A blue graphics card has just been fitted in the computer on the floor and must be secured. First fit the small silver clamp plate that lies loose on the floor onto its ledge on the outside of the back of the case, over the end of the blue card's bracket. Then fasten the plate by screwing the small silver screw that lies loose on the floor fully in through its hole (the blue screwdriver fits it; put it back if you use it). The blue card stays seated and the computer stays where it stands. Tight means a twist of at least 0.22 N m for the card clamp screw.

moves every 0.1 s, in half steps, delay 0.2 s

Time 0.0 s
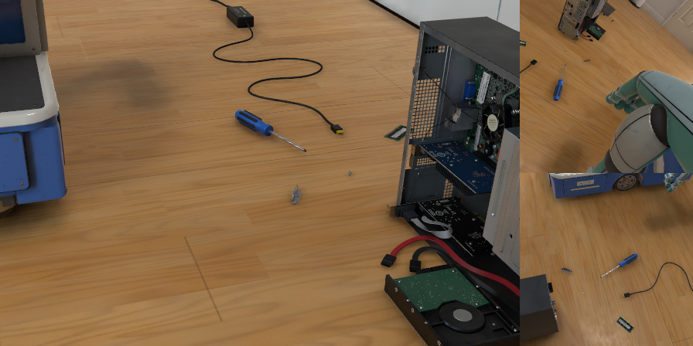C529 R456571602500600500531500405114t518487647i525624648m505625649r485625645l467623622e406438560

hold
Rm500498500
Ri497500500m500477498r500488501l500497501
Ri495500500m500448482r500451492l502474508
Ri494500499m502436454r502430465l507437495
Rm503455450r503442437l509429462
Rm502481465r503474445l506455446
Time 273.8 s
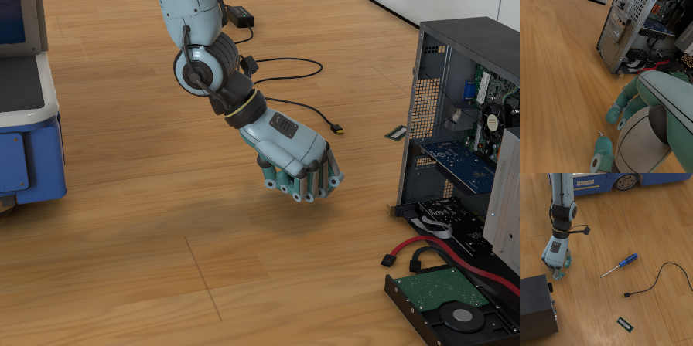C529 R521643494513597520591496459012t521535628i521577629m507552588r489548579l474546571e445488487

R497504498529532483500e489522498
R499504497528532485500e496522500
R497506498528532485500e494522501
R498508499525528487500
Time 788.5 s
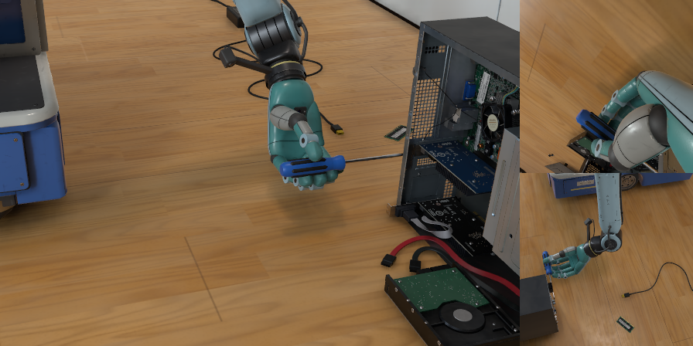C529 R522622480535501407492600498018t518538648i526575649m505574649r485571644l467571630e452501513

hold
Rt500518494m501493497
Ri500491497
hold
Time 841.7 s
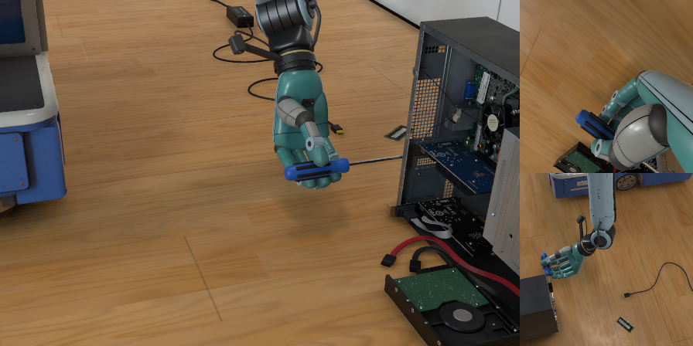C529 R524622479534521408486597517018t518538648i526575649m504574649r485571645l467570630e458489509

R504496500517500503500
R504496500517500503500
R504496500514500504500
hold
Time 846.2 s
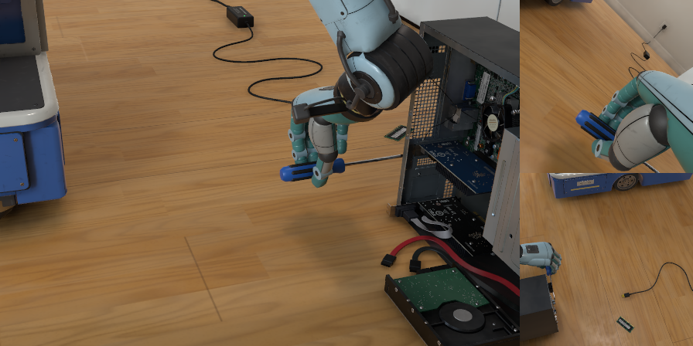C529 R522623479501599516463485592018t518538648i525574649m504574649r485571645l467570630e468487457

R496498507453500485500t500517495
R496498507450500486500
R496498507450500486500t500515495i499492498m501495498r501499500
R498498508448498485500
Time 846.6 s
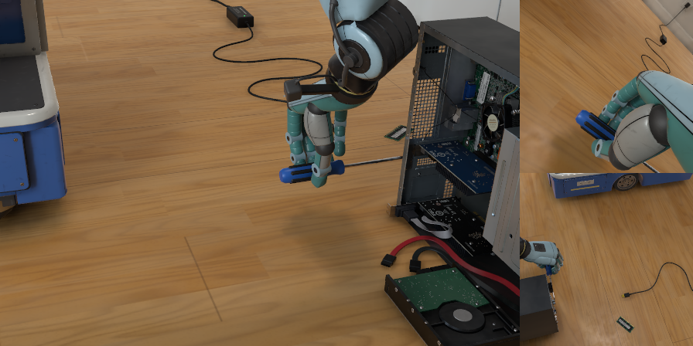C529 R522624479507600495463507592018t518538648i525575649m504573649r485571644l467570630e473473464

R498498508448498485500
R498500508448500485500r500498499
R498500508448500485500
R499502509449500483500
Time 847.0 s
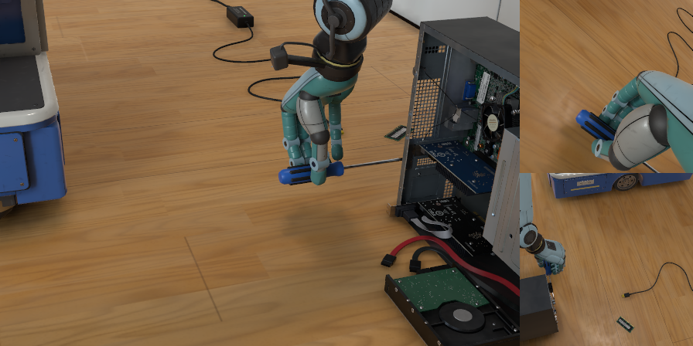C529 R522624478515594469464535587018t518538648i525575649m505574649r486572645l467570630e475464474

R501502510451498484500t500516495i500491497m500494498
R501502510451498484500e484508579
R501502510451500484500
R500504507449500483500
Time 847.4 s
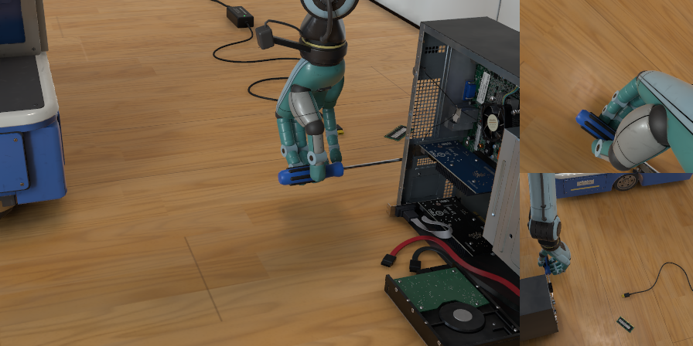C529 R522623478522581445467559574018t518538648i525575649m504574649r485571644l467570630e475462486

R501504506448500482500t500517495
R501506506448500482500
R501504506448500482500
R502504504446500481500
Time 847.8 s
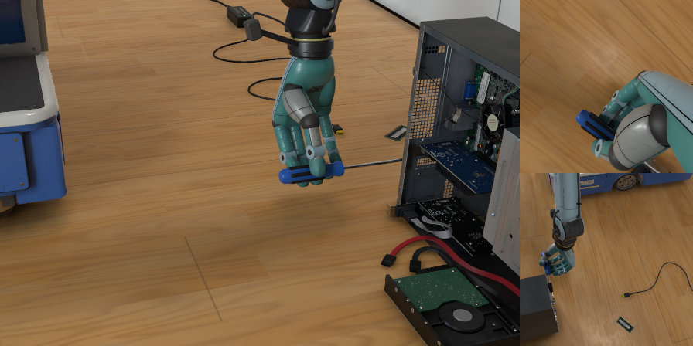C529 R522623478528563427473578556018t518538648i525575649m504574649r485572644l467570630e469469497

R501504503446500481500
R501504503446498481500
R501506503447498484500
R502506504447498484500
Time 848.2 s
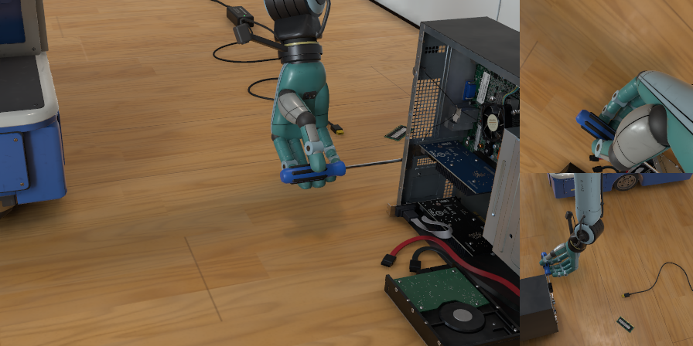C529 R522623478532538413480592534018t518538648i525575649m504574649r485572644l467570630e461481505

R503506502447500484500
R499504502459500486500
R498502499473500490500
R498498499
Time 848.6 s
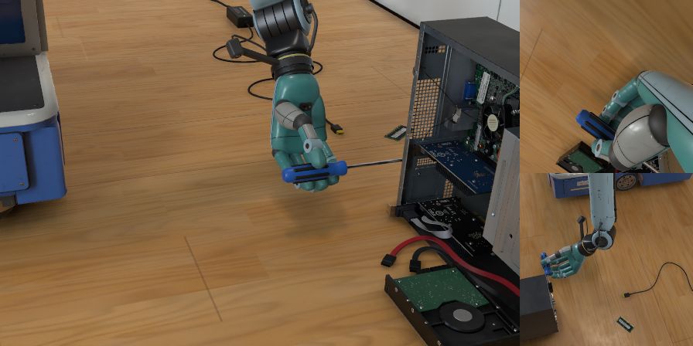C529 R523623478535511407488599508018t518538648i525575649m504574649r485572644l467570630e453499510

hold
hold
hold
hold
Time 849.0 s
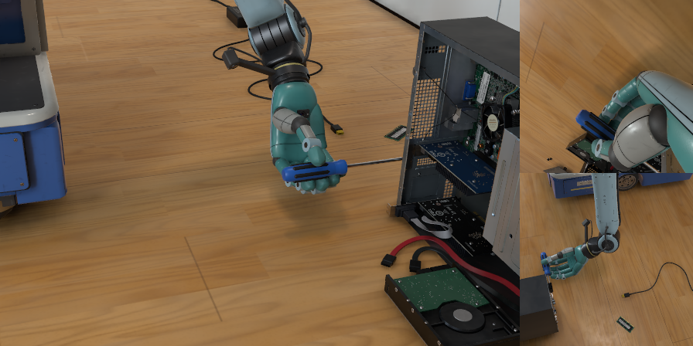C529 R523623478535503406491600500018t518538648i525575649m504574649r485572644l467570630e451503511

R501498503
hold
Rt501516495
hold
hold
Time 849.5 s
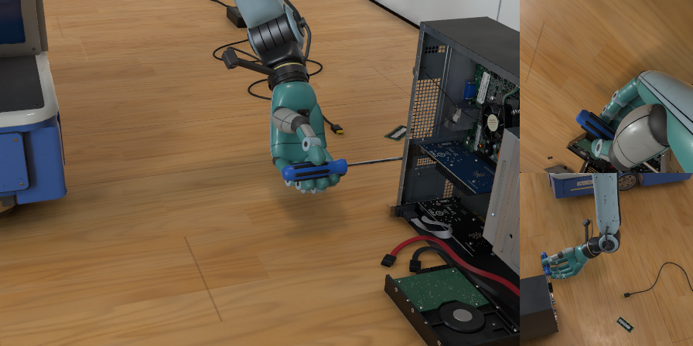C529 R523623479535502406491600499018t518538648i525575649m504574649r485572644l467570630e451503511

R500498500
hold
hold
R499498502
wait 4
R502500501
R504500500
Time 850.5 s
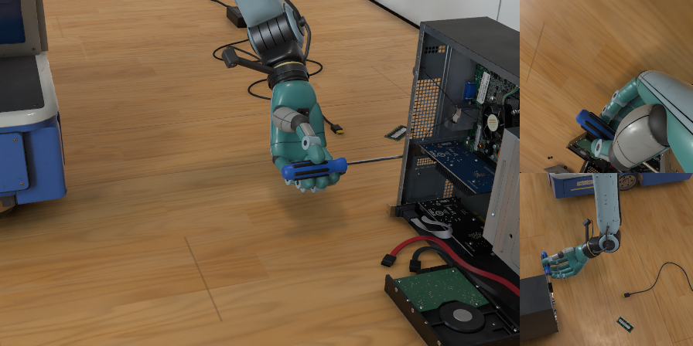C529 R523622479535502406491600499018t518538648i525575649m504574649r485572644l467570630e451502511

R506500501
hold
R503498502502500501500
R503496502511500502500
R504494500520500505500
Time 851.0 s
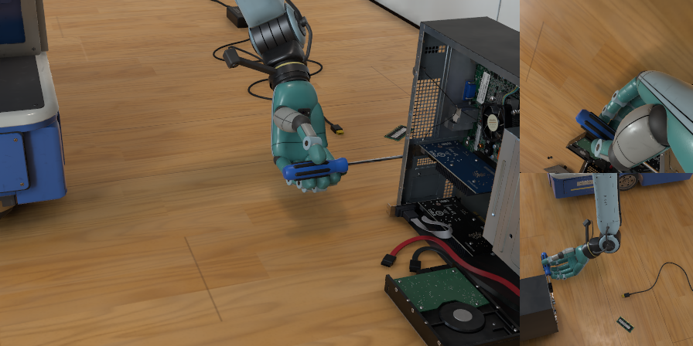C529 R523622479535502406491600499018t519538648i525575649m504574649r485571644l467570630e451503511

R503492499528500508500
R503492499532500508500
R503492499525500506500e522440483
hold
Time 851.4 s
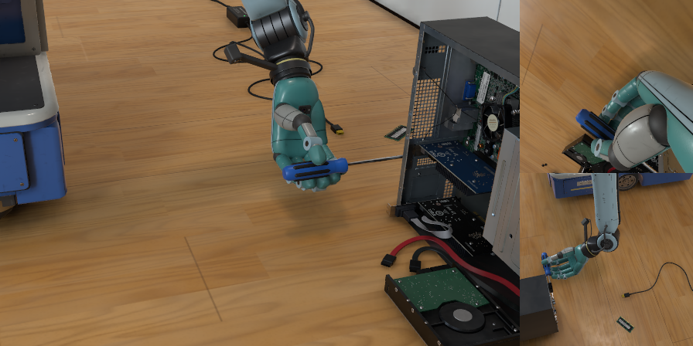C529 R523623479535512407488599508018t519538648i525575649m504574649r485571644l467570630e455494510

R503496499508500502500
hold
hold
hold
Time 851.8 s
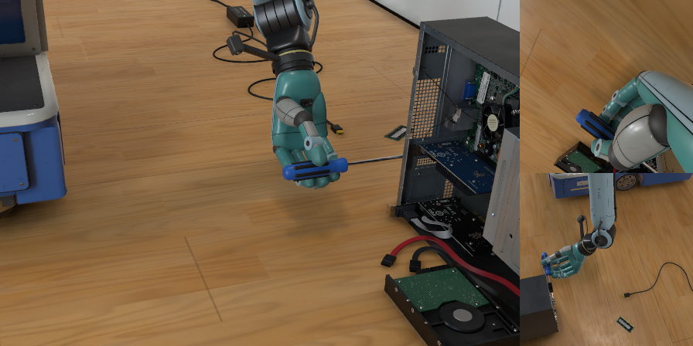C529 R523622479535521409486597517018t519538648i525575649m504574649r485571644l467570630e457489509

R498498499
R497498498
hold
R496500500
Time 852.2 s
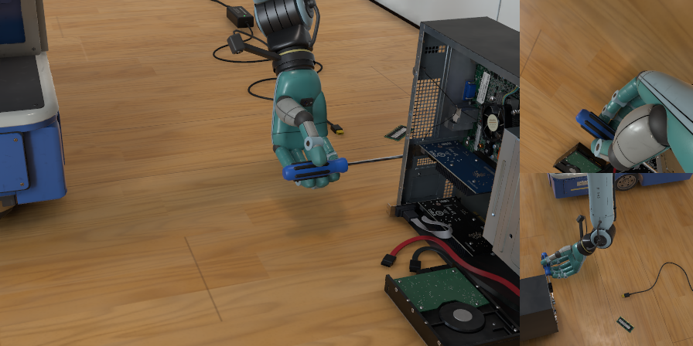C529 R523622479534522409485597518018t519538648i525575649m504574649r485571644l467570630e457489509

hold
hold
R498500499
hold
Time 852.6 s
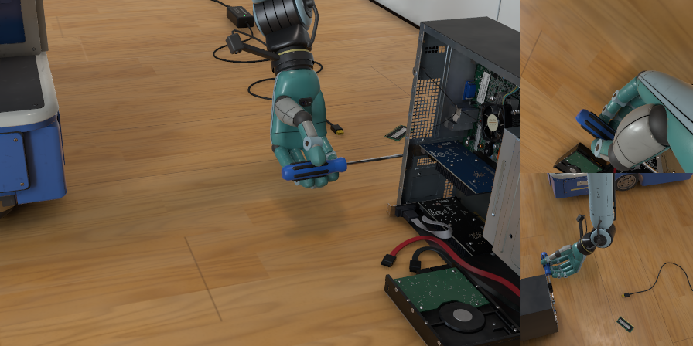C529 R523622479534522409486597518018t519538648i525575649m504574649r485571644l467570630e457489509

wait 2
R500500500
R502500501
R503500502
R508500502
hold
R506500501498500499500
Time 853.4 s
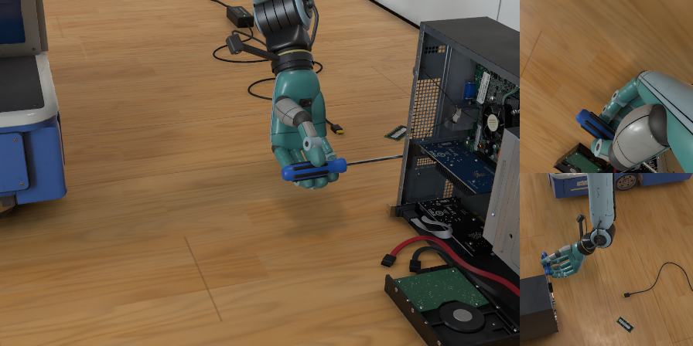C529 R523623479534522409485597518018t519538648i525575649m504574649r485571644l467570630e457489509

R503500502490500496500
R503502502481500493500
R502504504472500492500
R502504504469500490500
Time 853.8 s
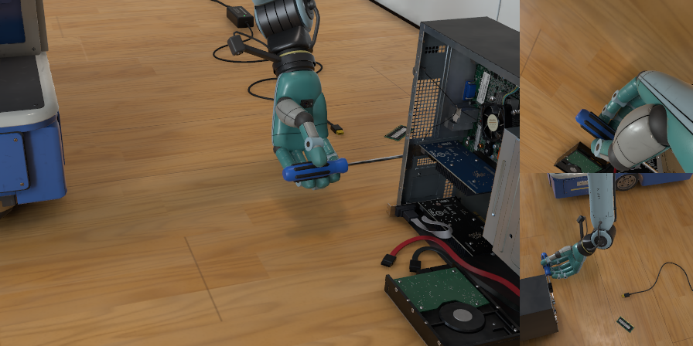C529 R524623479534518408487598514018t519538648i525575649m504574649r485571644l467570630e456492509

R502502504475498491500t499517495m500493497r500499500e475562513
hold
hold
hold
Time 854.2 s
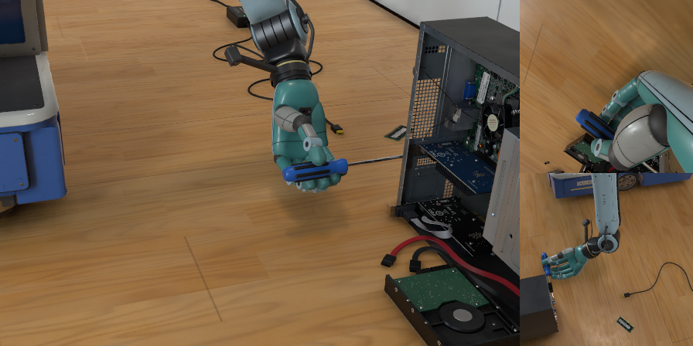C529 R523623479535504406491600501018t519539648i525575649m504574649r485571645l467570630e452502511

hold
hold
R497498501
R496498500t499516495i500491498r500498499
R496500500
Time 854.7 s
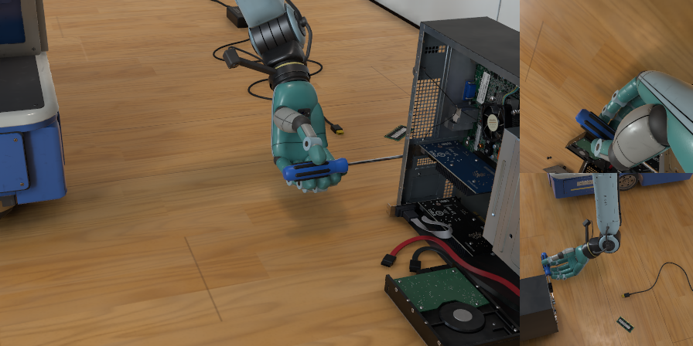C529 R523623479535503406491600499018t519539648i525575649m504574649r485572645l467570630e451502511

R496500500
hold
Rt499514496i499492498m501494498r500499500
hold
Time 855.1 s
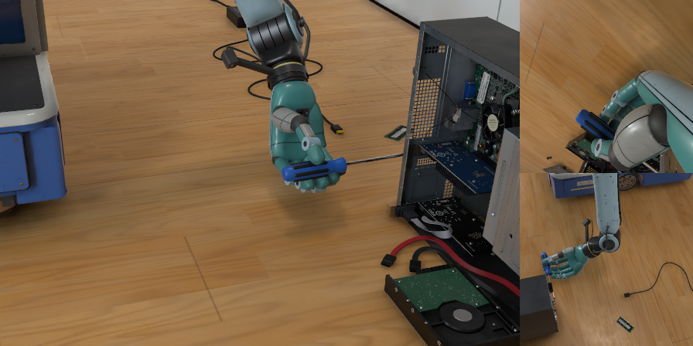C529 R523623479535503406491600499018t518538648i526575649m504573649r485571644l467570630e451502511

Rt499513496
Ri500493498
R501500498t499512497
R502502497
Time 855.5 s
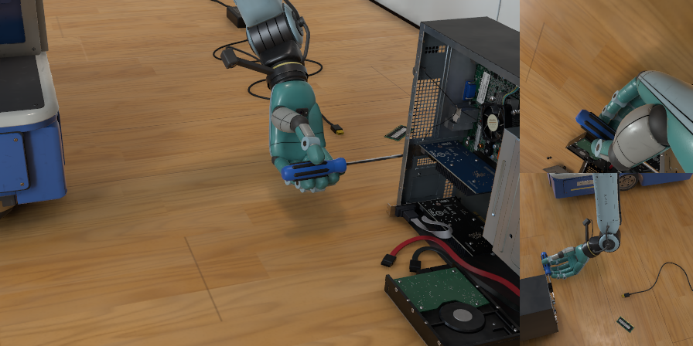C529 R523622479535503406491600499018t518538648i525575650m504574650r485572645l467570630e451502511

hold
Ri500494498
Rt499512497m500495498
Rt499511497i500495499
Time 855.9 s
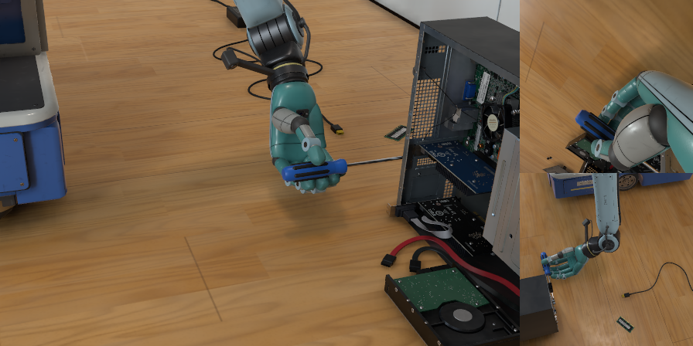C529 R523623478535503406491600499019t518538648i525575649m504573649r485571645l467570630e451502511

hold
hold
R500498500r500499500
R501496503t499510497
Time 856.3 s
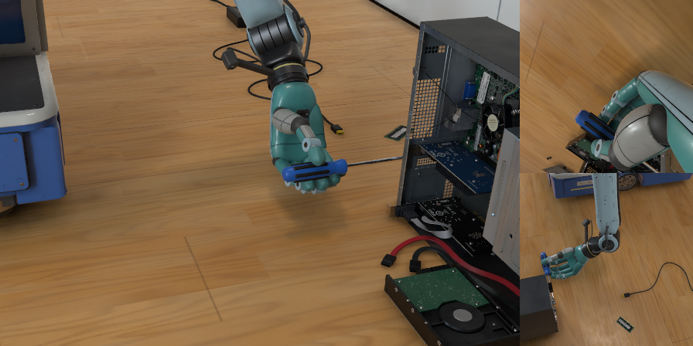C529 R523623478535503406491600500019t518538648i526575650m504574650r485571645l467570630e451502511

Rt499509497m501496498
hold
hold
Rt499512497i499494498m500495498
Rt500515496i499493498m500494498r500498499
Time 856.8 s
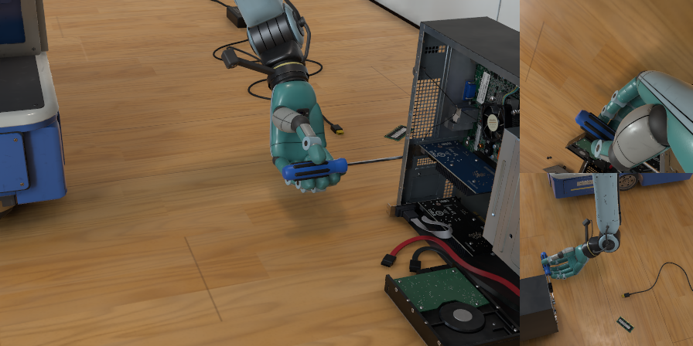C529 R523622479535503406491600499019t518537648i526575650m505574649r485572645l467570630e452502511

Rt500516496
hold
Rt500514496
R501498498
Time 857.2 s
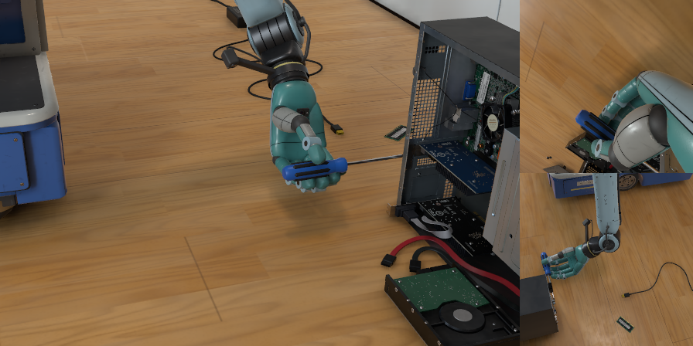C529 R523622479535503406491600499018t518538648i525575650m504574650r485571645l467570630e452502511

R503498499t500512496i500494498r501499500
R507498500t499511497m500495498
Rt499510497
Rt500511497
R503498502510500504500t500513496i500493498
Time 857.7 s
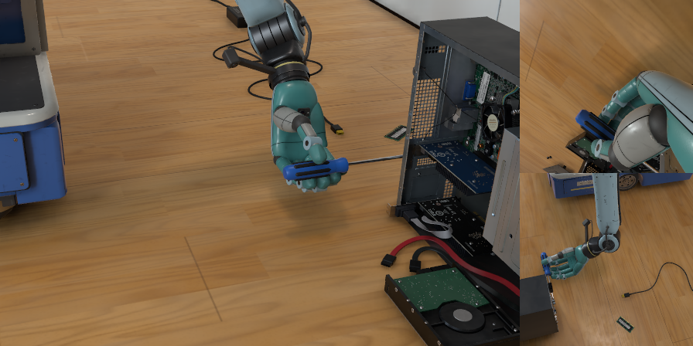C529 R524622479535503406491600499019t518538648i525575649m504574649r486572645l467570630e452502511

R503496502520500505500
R503494499528500508500t499513496
R503492499530500509500t499513496i499492498m501494498
R503492499524502507500t499514496r500498499
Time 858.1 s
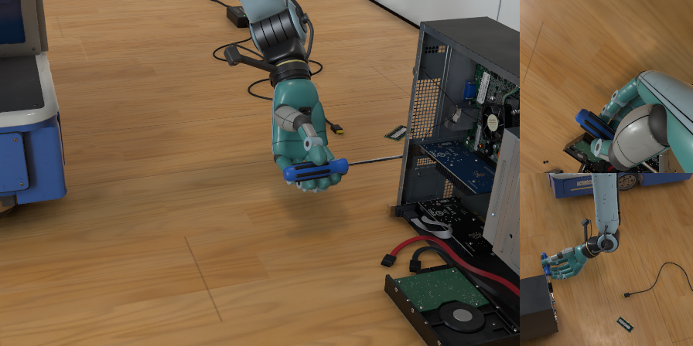C529 R524623479535510407489599507018t519538648i526575649m504574649r486571645l467570630e454497511

hold
Rm500494497
R503498499504500500500r500499500
hold
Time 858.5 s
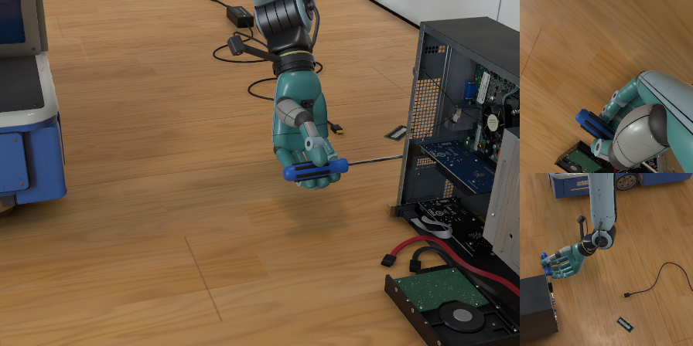C529 R524622479534520408486598516018t519538648i525575649m505574650r486571645l467570630e458489509

hold
hold
R498498499
R496500500
R494500499
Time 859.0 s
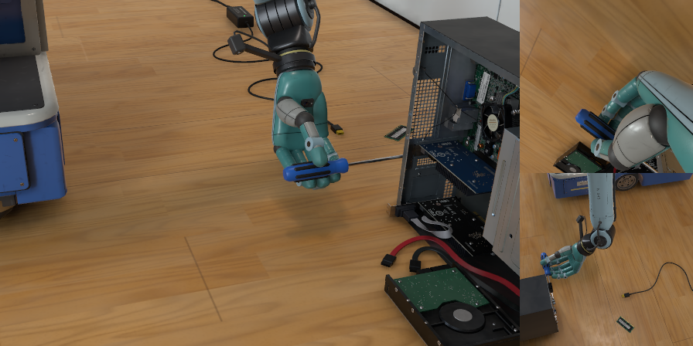C529 R524622479535521409485597517018t519538648i525575650m504574649r485572645l467570630e458489509

hold
hold
hold
hold
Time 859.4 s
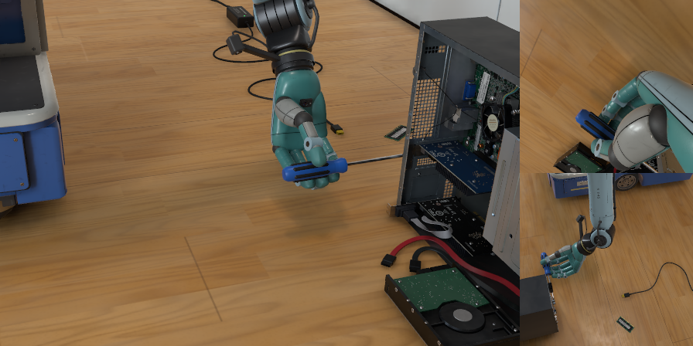C529 R523622478535521409486597517018t519538648i525575649m504574649r485572645l467570630e458488509

hold
R503500499
R504500500
R508500502
hold
R503498502498500499500
